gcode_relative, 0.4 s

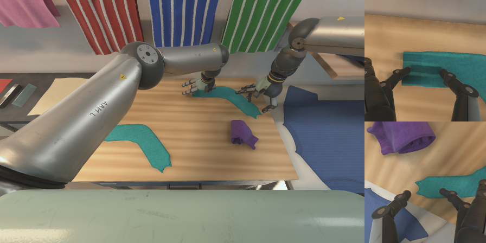R 534 -349 889, 0 -1 -100, 78 63 -1, 60, tips 0 -40 145, 23 103 129, 0 38 147, -23 102 129. L 690 -110 826, 40 3 -92, 3 -100 -2, 60, tips 0 40 145, 23 -103 129, 0 -38 146, -23 -101 130. Base. Head 0 57. Camera 125 -3 1386, 54 0 -84, 0 -100 0

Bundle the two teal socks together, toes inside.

T1 G91 G1 X0.0 Y0.0 Z0.0 A0.0 B0.0 C0.0 S60.9
T2 G91 G1 X0.5 Y-0.1 Z-5.9
